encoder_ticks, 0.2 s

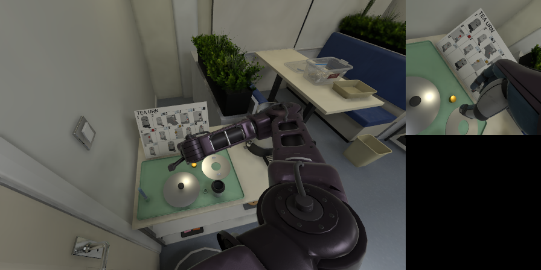R joints 65 61 -93 128 26 -78 86, 434 -206 283, -1 -7 -100, 99 -16 0, 19, tips 12 18 105, 13 61 105, 6 37 62, -8 34 56, -18 33 50. Torso joints 850. Base. Head -37 48. Camera 114 -51 810, 54 -41 -74, -60 -80 0
2785,2740,993,3509,2347,1157,3031,19,12,18,105,13,61,105,6,37,62,-8,34,56,-18,33,50,850,0,0,2048,1625,2590

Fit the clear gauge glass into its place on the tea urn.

2775,2631,976,3448,2316,1162,3047,18,12,17,105,12,61,105,5,37,62,-9,34,56,-17,33,50,850,0,0,2048,1626,2590
